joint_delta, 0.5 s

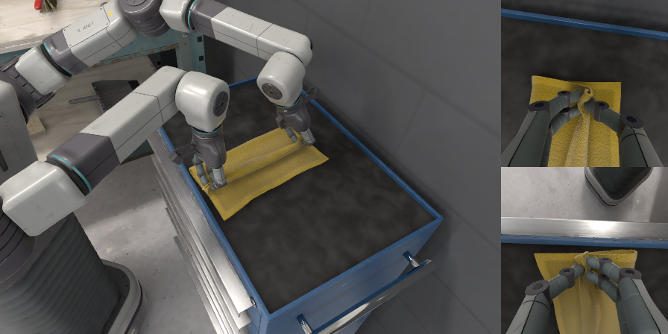R joints 121 -13 -92 63 108 -91 -64, 580 195 998, 0 1 -100, -77 64 1, 2, tips 0 -10 145, 12 10 146, -12 8 146. L joints -43 143 47 63 -80 76 -21, 753 393 1001, 26 31 -91, 77 -64 0, 0, tips 0 8 143, 12 -9 145, -12 -9 145. Torso joints 166. Camera 789 -274 1605, -17 65 -74, 96 27 3

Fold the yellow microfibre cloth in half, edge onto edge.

R502500500496499496497498t500505498i500496498m500497499 L505500497502502499499499t500491496i500507497m500507497 T499
